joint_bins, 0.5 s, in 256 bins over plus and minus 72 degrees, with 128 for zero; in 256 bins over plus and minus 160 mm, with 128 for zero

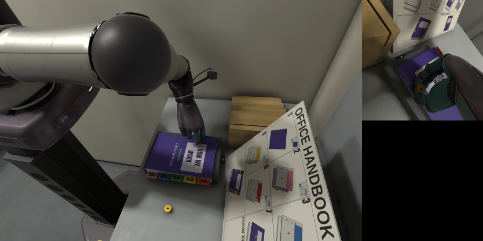R joints 10 85 55 107 72 -91 -14, 429 133 61, 1 0 -100, 44 -90 0, 10, tips 12 33 123, 24 57 125, 6 60 125, -10 42 57, -22 41 52. Torso joints 804. Base. Camera 535 -267 586, -25 64 -72, 97 22 -13

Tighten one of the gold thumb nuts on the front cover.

131 135 137 99 170 123 177 0 129 124 130 129 130 130 128 130 129 128 129 127 128 129 127 128 128 128 128
